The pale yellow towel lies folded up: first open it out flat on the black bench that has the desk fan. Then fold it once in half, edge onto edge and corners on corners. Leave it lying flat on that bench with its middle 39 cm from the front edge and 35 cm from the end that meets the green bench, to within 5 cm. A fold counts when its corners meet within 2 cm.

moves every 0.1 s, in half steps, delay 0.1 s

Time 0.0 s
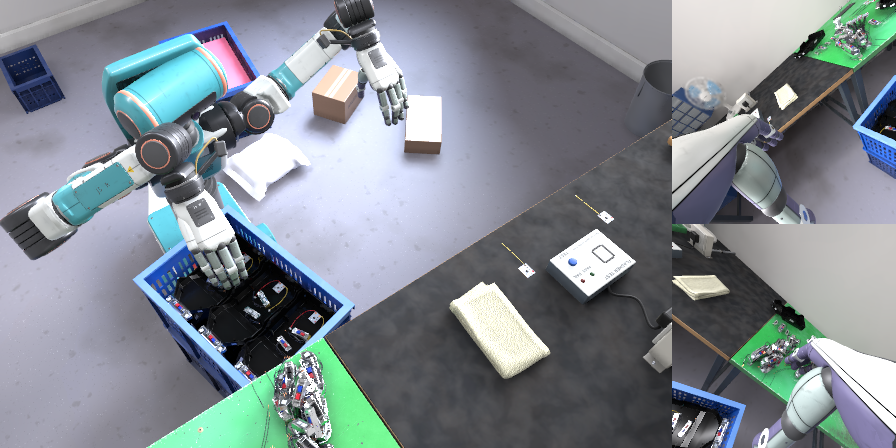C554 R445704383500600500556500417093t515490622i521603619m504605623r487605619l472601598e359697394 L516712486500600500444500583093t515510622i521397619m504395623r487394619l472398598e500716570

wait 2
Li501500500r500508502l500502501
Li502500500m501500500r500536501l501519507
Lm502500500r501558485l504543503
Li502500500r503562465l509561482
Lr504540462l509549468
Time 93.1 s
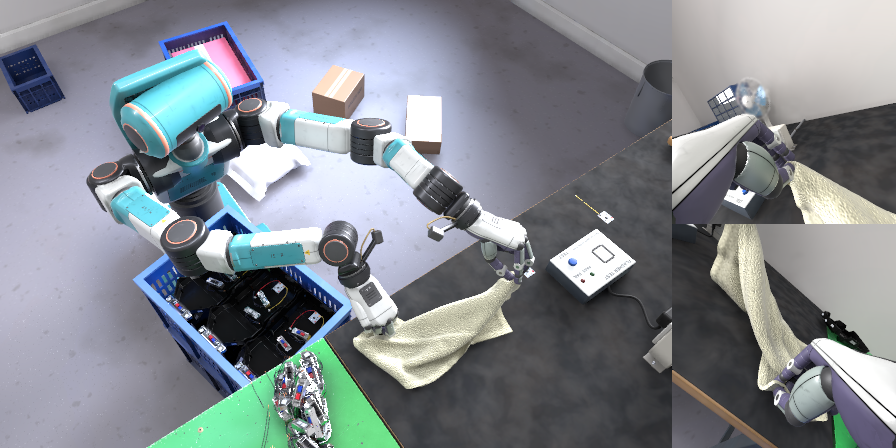C554 R517764375507600496559493419000t517543618i523557622m506557620r492529566l483531557e418733406 L579730384530584456414544524000t516457620i524442622m506443622r492472564l483469556e513735481

R500502498496500499500r500500497
R500502498t501511496i499490497r500500497
R500502498498500498500t501512496m500495498
Rt501512495m500494498
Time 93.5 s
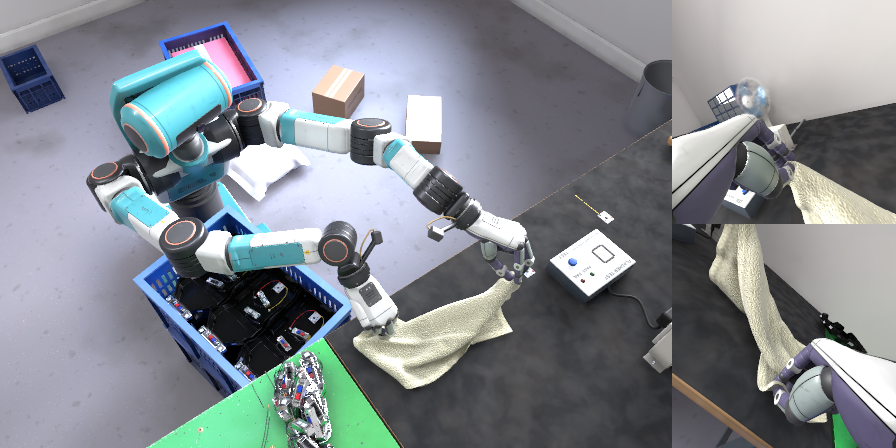C554 R517763375508599494559490420000t517544618i524557622m506556621r492529564l483531556e417733405 L579730384530584456413544524000t516457620i524442622m506443622r492472564l483469556e513735481

Rt501513495i497489497
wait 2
Rm499494497
R500502500
R500498500 L500498502
R498494500500498498500 L498496502502502500500
R496484503497496496500 L499492506502504500500
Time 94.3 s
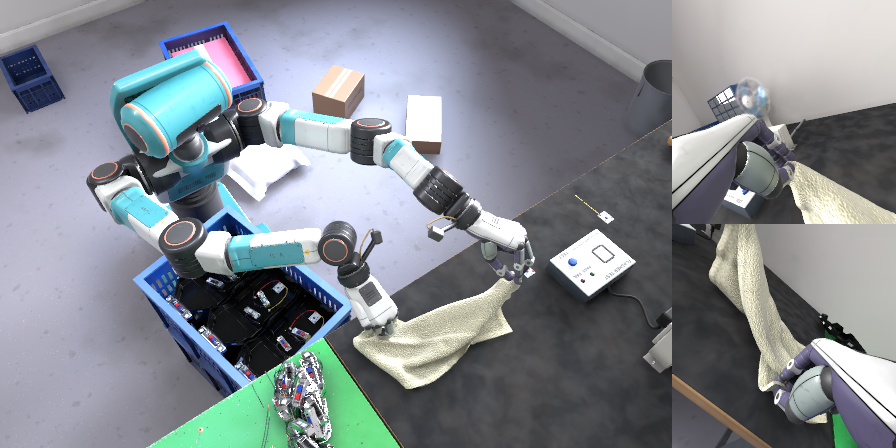C554 R517763375509599494559490420000t516544619i523557622m505556621r492529564l483531556e416733405 L579730384530584456414544525000t516457620i524442622m506443622r492472564l483469556e513735481

R494472503495496495500 L499490508504504497500
R495464505493494495500 L500488512504506497500
R495464505493492495500 L496486513506506499500
R491456504493490495500 L498480521506508497500
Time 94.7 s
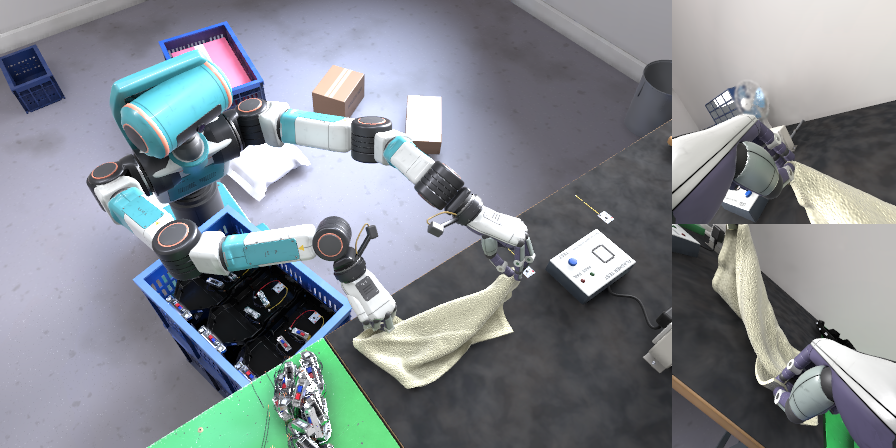C554 R516757375512599490562485423000t516544619i523557622m505556621r492529564l483531556e413730402 L579728386530585457415544529000t516457620i524442622m506443622r492472564l483469556e514734483

R486446503493488493500e473474485 L495474529506510497500
R487440504492486491500e471468485 L494468536508512497500
R484436503491484494500 L491464538509514494500
R482434501491484494500 L491462542509514494500
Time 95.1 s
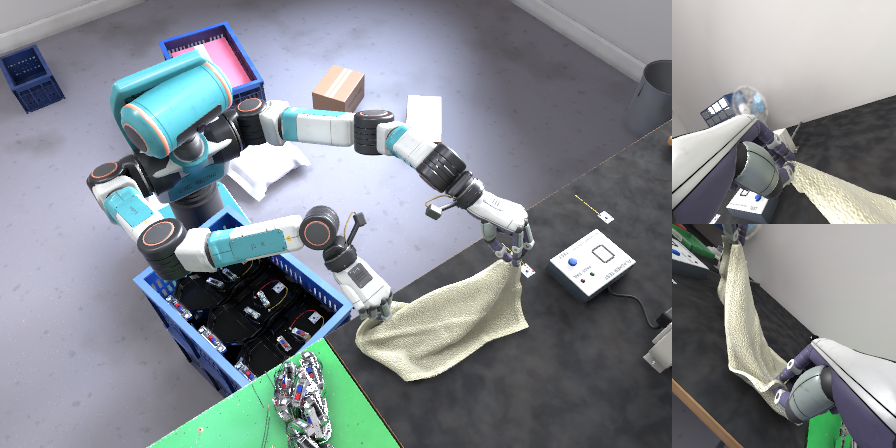C554 R514745376519597486568477430000t516544619i523557622m505556621r492529564l483531556e407724399 L578722393529587460419545539000t516457620i524442622m506443622r492472564l483469556e516732489

R482434501490484492500 L492462544507514495500
R482434501490484492500 L489464543507516495500
R482434501490484492500 L491466542507516495500
R482434501492484491500 L489468543507514493500
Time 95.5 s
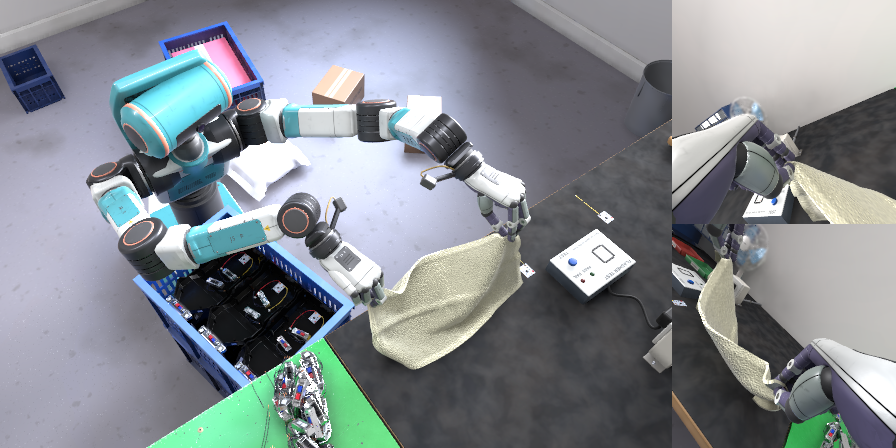C554 R511731376526595481574468442000t516544619i523557622m505556621r492529564l483531556e400720397 L576714402528588461427546550000t516457620i524442622m506444622r492472564l483469556e518730497

R480434502494484491500 L486470543507514493500
R480434500494484491500e470480493 L486472545507516493500
R480436500494482491500 L486474545507516493500
R480438500494484491500 L486474543507514493500
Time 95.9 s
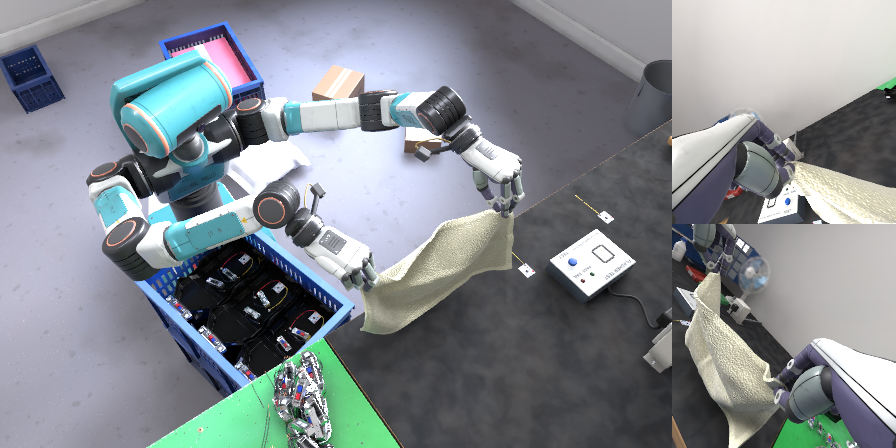C554 R507716376535591480579460453000t516544619i523557622m505556621r492529564l483531556e394716395 L573708412529588463436547561000t517457620i524442622m506444622r492472564l483469556e520729505

R484442499494486491500 L487478539505514495500e502492532
R486454499497488492500 L492484532504512497500
R490470500499492496500 L494488521504508497500
R495488497500496498500 L498496509
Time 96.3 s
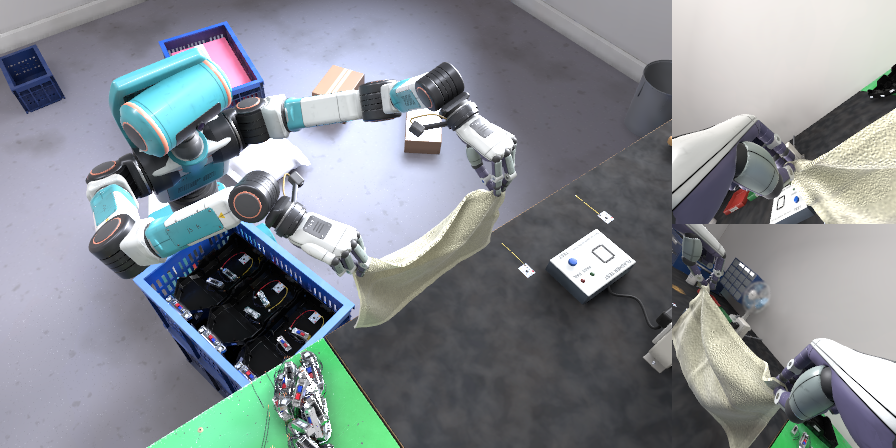C554 R503704376543588481580453463000t516544619i523557622m505556621r492529564l483531556e392714394 L571704420529588463444547568000t517457620i524442622m506444622r492472564l483469556e520728510

hold
hold
L498498500
hold
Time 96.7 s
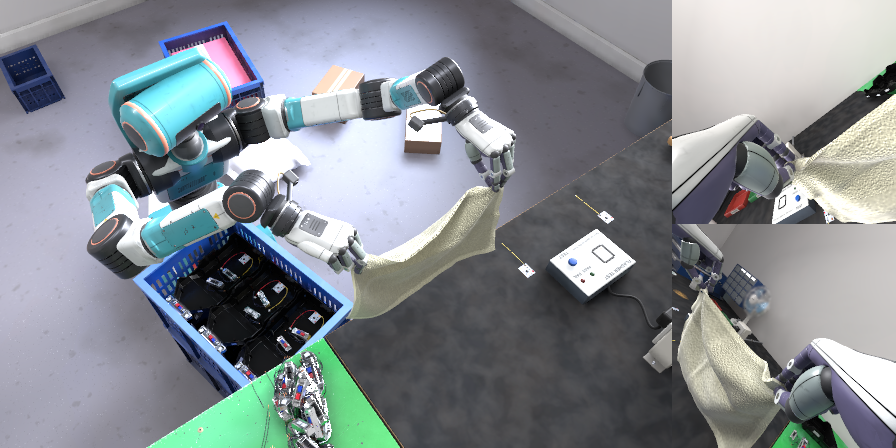C554 R503704376543588481580453464000t516544619i523557622m505556621r492529564l483531556e391714394 L571703420529588464444547569000t517457620i524442622m506444622r492472564l483469556e520728510

hold
hold
hold
hold
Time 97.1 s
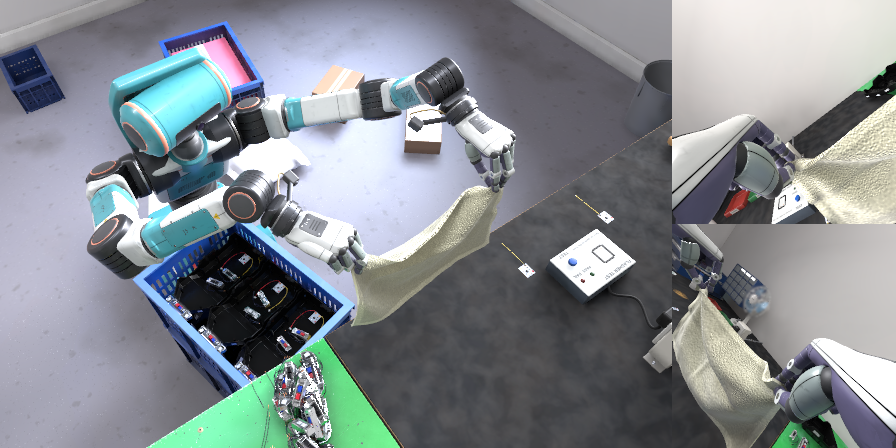C554 R503704376543588481580453464000t516544619i523557622m505556621r492529564l483531556e391715394 L571703420529588464444547569000t517457620i524442622m506444622r492472564l483469556e520728510

hold
hold
L498498500500500498500
hold
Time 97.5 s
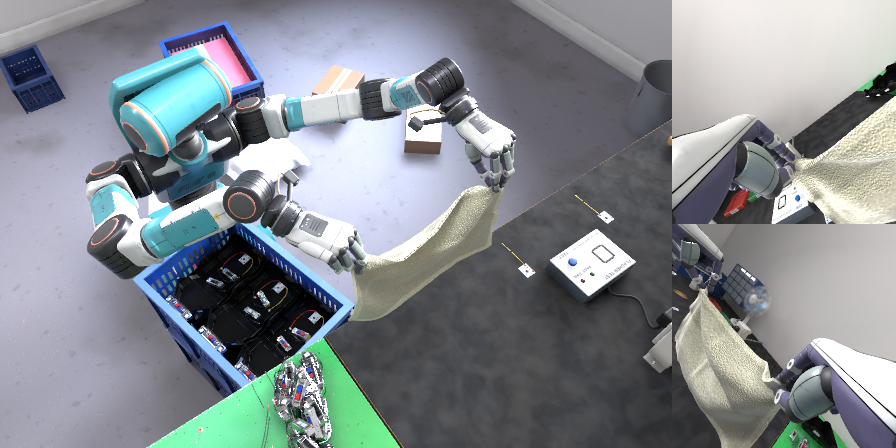C554 R503704376543588481580453464000t516544619i523557622m505556621r492529564l483531556e391715394 L571703420529588464444547569000t517457620i524442622m506444622r492472564l483469556e520728510

hold
hold
hold
hold
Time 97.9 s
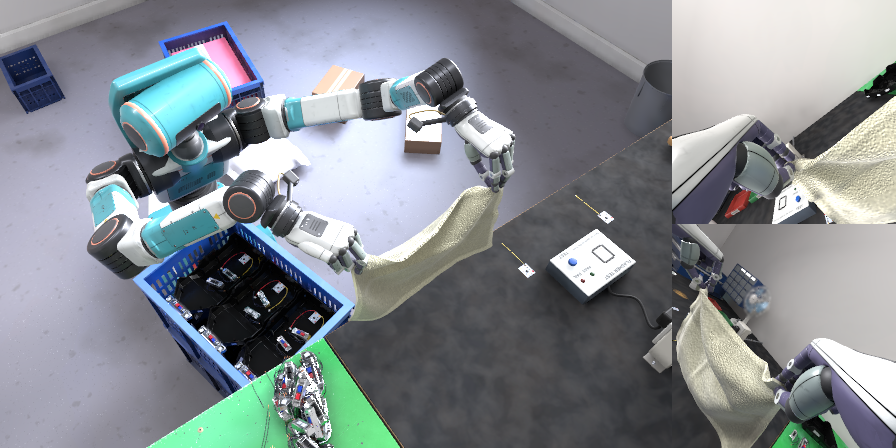C554 R503704376543588481580453464000t516544619i523557622m505556621r492529564l483531556e391715394 L570703420530588463445547569000t517457620i524442622m506444622r492472564l483469556e520728510

hold
hold
hold
hold
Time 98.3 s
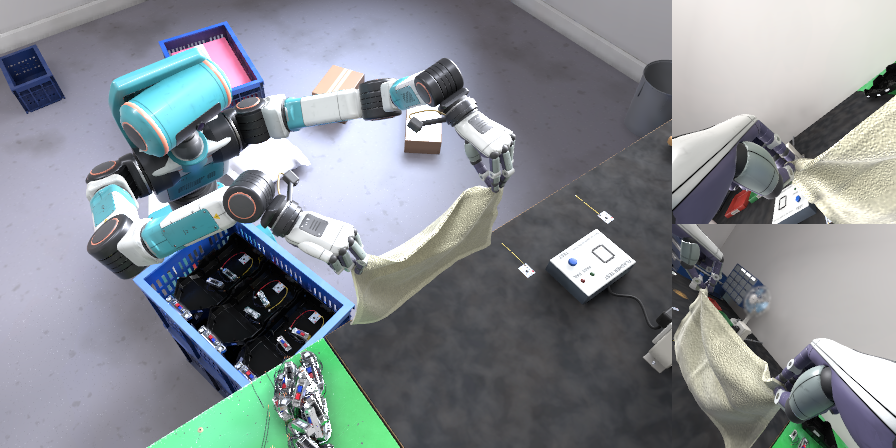C554 R503704376543588481580453464000t516544619i523557622m505556621r492529564l483531556e391715394 L571703420530588463445547569000t517457620i524442622m506444622r492472564l483469556e520728510

hold
hold
hold
hold
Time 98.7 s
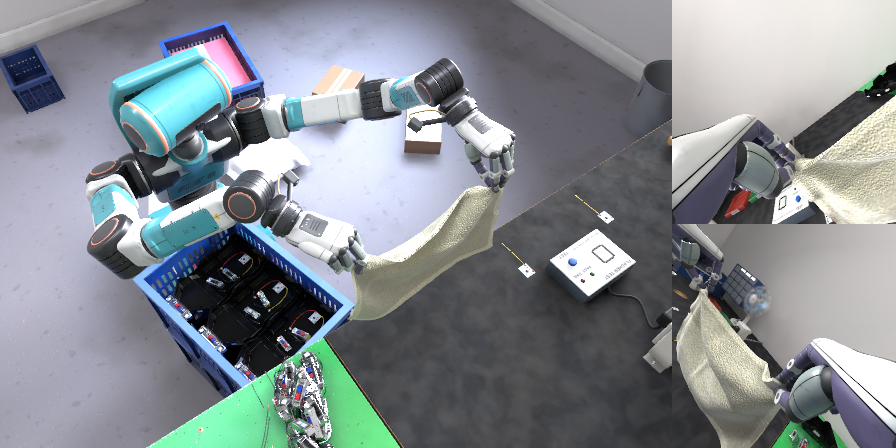C554 R503704376543588481580453464000t516544619i523557622m505556621r492529564l483531556e391715394 L571703420530588463445547569000t517457620i524442622m506444622r492472564l483469556e520728510

hold
hold
hold
R497508507500502500500 L499504506
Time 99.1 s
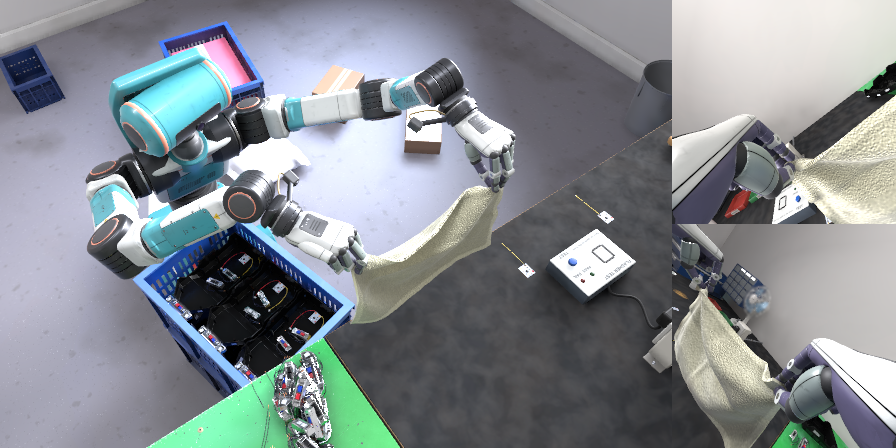C554 R503704376543588481580453464000t516544619i523557622m505556621r492529564l483531556e391715394 L571703420530588463445547569000t517457620i524442622m506444622r492472564l483469556e520728510

R494520511 L496514511
R493536518498502500500 L493526520
R489548520498504500500 L492536524
R495556517500504500500 L497540517498500500500
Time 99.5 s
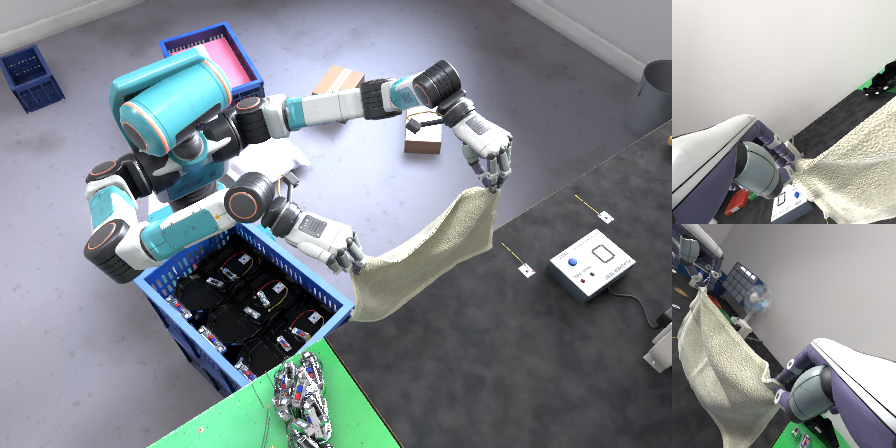C554 R502710379543588480580453463000t516544619i523557622m505556621r492529564l483531556e388718391 L570708423530588463445547569000t517457620i524442622m506444622r492472564l483469556e522733516

R501554504502504498500 L505544503498500498500
R510552488501504496500e498522488 L514544487498498498500
R517544472501502496500 L521542472498498498500e503518493
R525540461501502496500 L527540458497498496500e501508484
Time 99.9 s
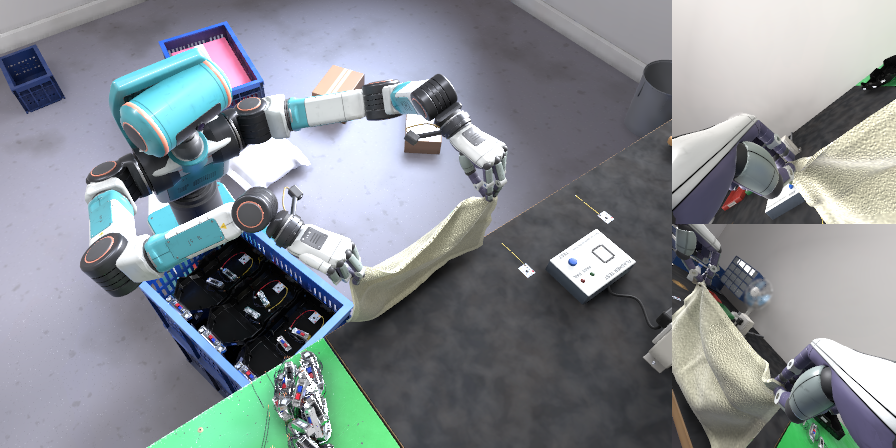C554 R503722378544587479578451460000t516544619i523557622m505556621r492529564l483531556e387724388 L572718422531587462445549567000t517457620i524442622m506444622r492472564l483469556e523739518

R529534458501502494500 L529536456495496495500
R532536451501502494500 L534540451495496497500
R533536447501502494500 L535540447495496497500
R532534451501502494500 L533536449495496495500
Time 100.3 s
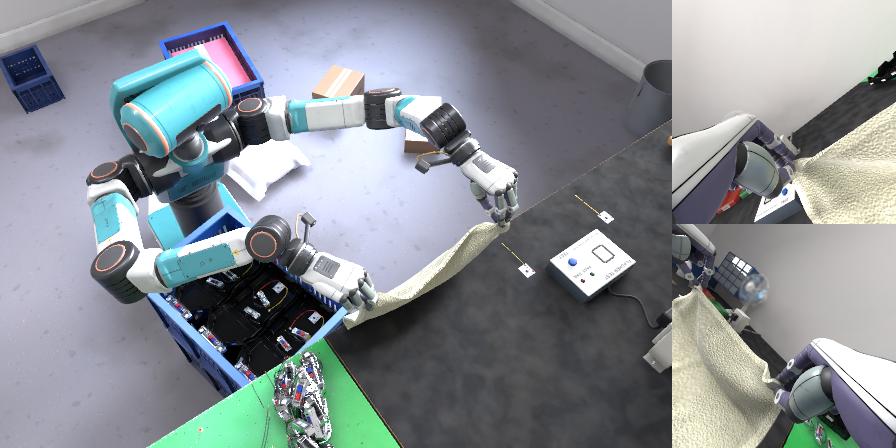C554 R510731367547586479575449458000t516544619i523557622m505556621r492529564l483531556e392730388 L579727412534585461444552564000t517457620i524442622m506444622r492472564l483469556e523741511

R530536452501502494500 L532540451495496495500
R530540454501502496500 L532544451495496495500
R529540456501502496500 L530546454495496495500
R527538460499502494500 L529544458495496497500e495512460
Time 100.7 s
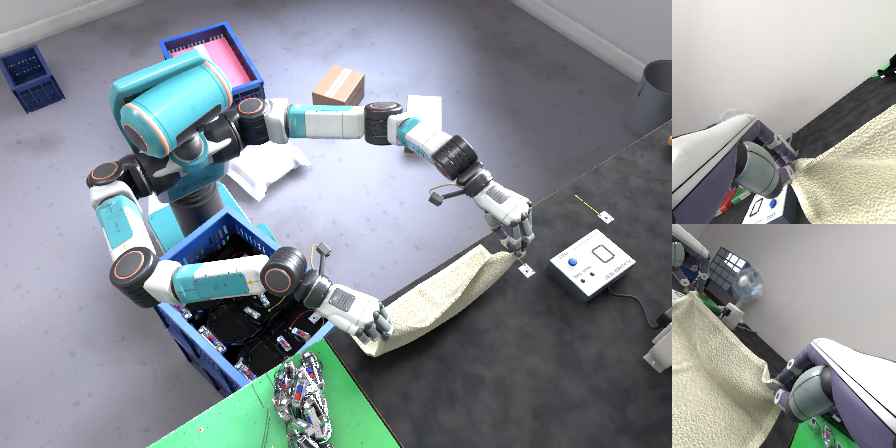C554 R517739357550584480573447457000t516544619i523557622m505556621r492529564l483531556e399737390 L586736400538583459444556561000t517457620i524442622m506444622r492472564l483469556e522745502

R525540461499502494500 L527544458495496497500e493510461
R522538463501502496500 L524542463495496497500
R521534470501502496500 L521540468497496496500
R519532472499502494500 L519538472497496496500
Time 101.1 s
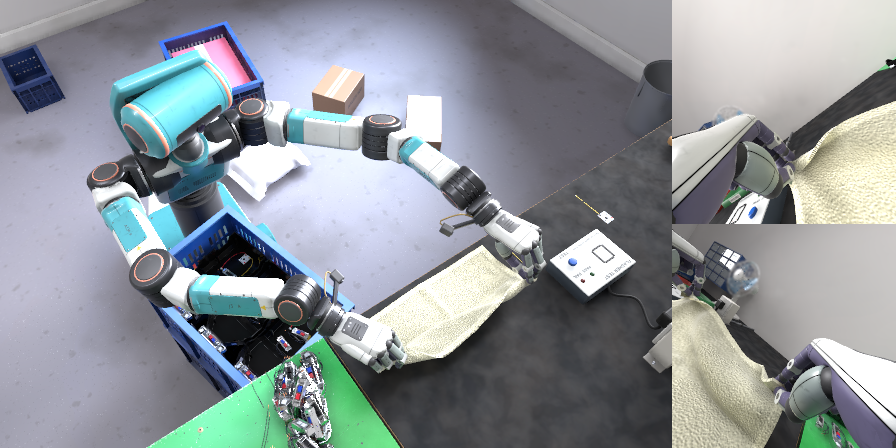C554 R523748348553583480570444455000t516544619i523557622m505556621r492529564l483531556e405742393 L592747392541581457444559558000t517457620i524442622m506444622r492472564l483469556e520748493

R516532475 L518536474
R514528477499502496500 L516534475497498496500
R514526479e529506525 L514528477
R511518484e527498524 L511522484498498498500
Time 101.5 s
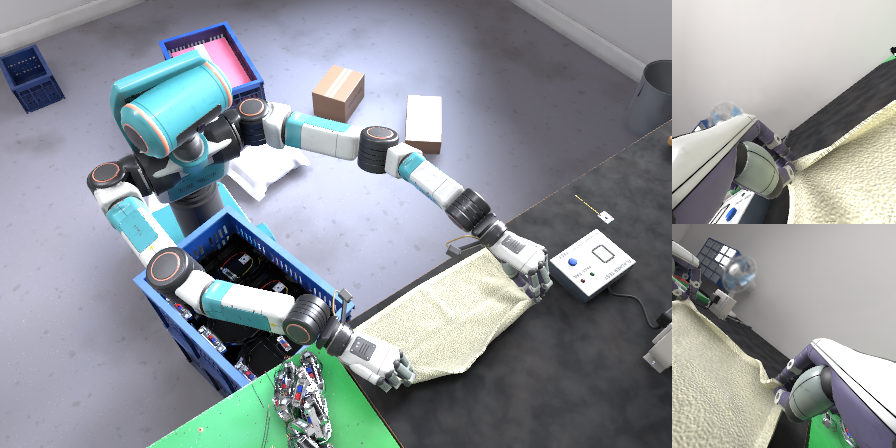C554 R527756342555581479568442455000t516544619i523557622m505556621r492529564l483531556e412745398 L596755385544579457444561556000t517457620i524442622m506444622r492472564l483469556e517750485

R506508491500500498500e517498515 L506512491
Re507500507 L501504496
R500500498500502498500
L500498502
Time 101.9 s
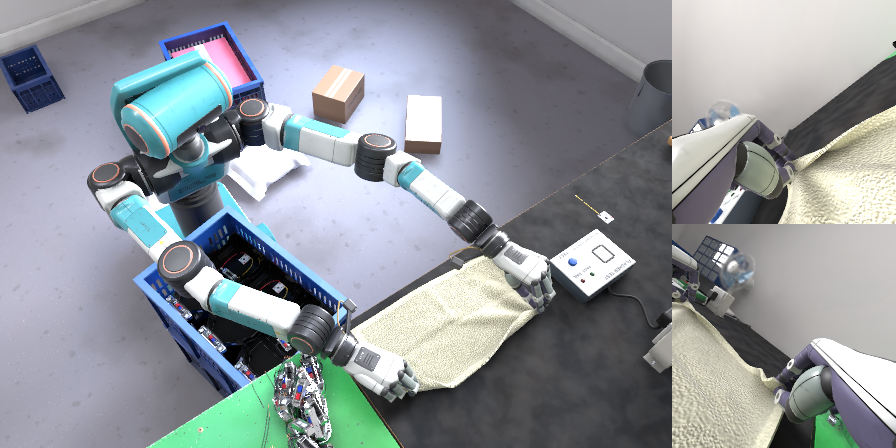C554 R528758340556580479567441455000t516544619i523557622m505556621r492529564l483531556e414745400 L598758383544578457444562555000t517457620i524442622m506444622r492472564l483469556e516751483

hold
hold
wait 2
R498496500
Rt500506497i499493498m500498499r500500502l500500502 L500494502t500492496i498507498m500504497r500499502l500500502
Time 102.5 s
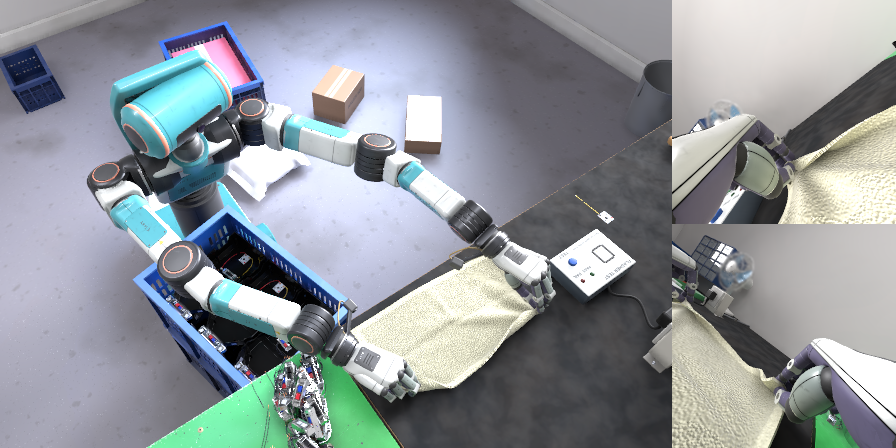C554 R528758340556580478567441454000t516544619i523557622m505556621r492529564l483531556e414745400 L598758383544579457444562555000t517457620i524442622m506444622r492472564l483469556e516751483

R498494502t499495501i500502500m501504501r500500503l500500505 L498492502t499504500i499499500m500497500r499498506l500500505
R498492502t499487503i501507501m501509502r499501509l499501512 L498492502t498512502i500494501m500492501r499499508l500499510
R498492500t499485503i501508501m501509502l500501508 L498492502t498514503i500493501m500491501r500499505l499499509
R498492502i501507501 L498492502m500493501r500500506
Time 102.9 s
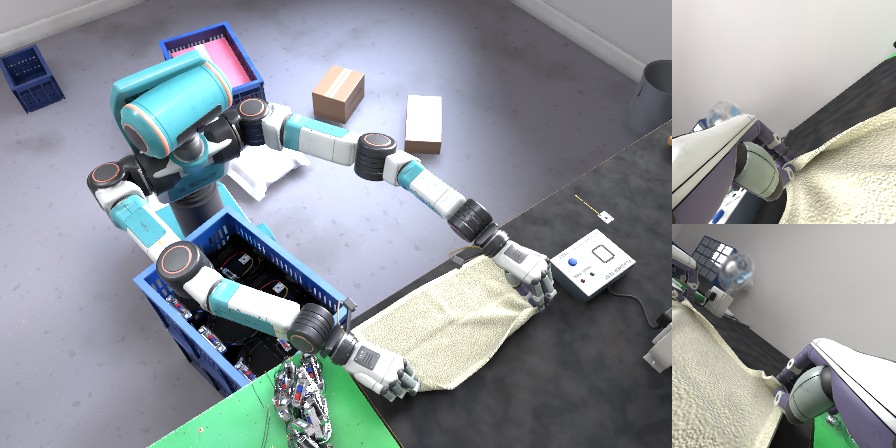C554 R528757340556580478567441454009t515537620i523561622m506561622r492529571l482531564e413745399 L598756384544579457444562555009t515463621i523439622m506439622r491470572l483469563e516750483

R499488504t500495501i500503500r500501503l500501502 L498488502t500505501m500497500r500499504
R497482505r500501503l500501502 L497484505t500501500l500499502
R495476507r500501503l500501502 L495476507m500501500r500499503l500499504
R493468507t500501500r500501503l500500504 L494468509
